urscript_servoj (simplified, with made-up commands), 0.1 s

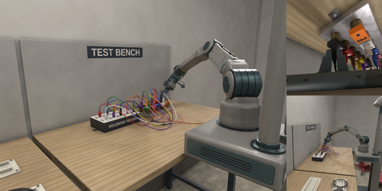R joints 49 64 31 61 8 58 -93, 684 -278 91, 34 45 -83, -81 58 -1, 11. Torso joints 558. Base. Camera -201 786 377, 70 -69 -20, -70 -71 -1
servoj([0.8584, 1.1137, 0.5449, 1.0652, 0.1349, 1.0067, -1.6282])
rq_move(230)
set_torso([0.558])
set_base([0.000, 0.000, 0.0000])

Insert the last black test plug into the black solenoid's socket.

servoj([0.8505, 1.1402, 0.5381, 1.0549, 0.1290, 0.9974, -1.6318])
rq_move(255)
set_base([0.000, 0.000, 0.0003])
